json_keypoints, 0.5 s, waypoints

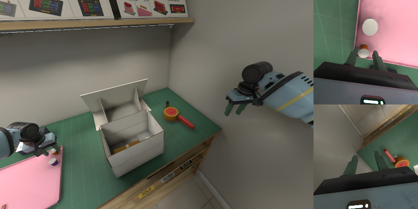R 530 -400 245, 3 0 -100, -8 100 0, 50. L 502 546 33, 12 5 -99, -45 89 -1, 42. Base. Camera 135 -5 626, 78 -4 -62, -6 -100 0
{"right": {"points": [525.7, -399.3, 364.7, 532.3, -434.4, 244.9, 526.9, -364.7, 244.6]}, "left": {"points": [487.6, 540.3, 151.9, 487.4, 573.9, 32.6, 515.7, 518.2, 33.2]}, "base": [0.0, 0.0, 0.000]}

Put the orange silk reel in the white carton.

{"right": {"points": [525.7, -399.2, 364.6, 532.2, -434.4, 244.8, 526.9, -364.6, 244.5]}, "left": {"points": [485.4, 544.6, 142.5, 485.3, 578.2, 23.2, 513.6, 522.5, 23.8]}, "base": [0.0, 0.1, 0.000]}
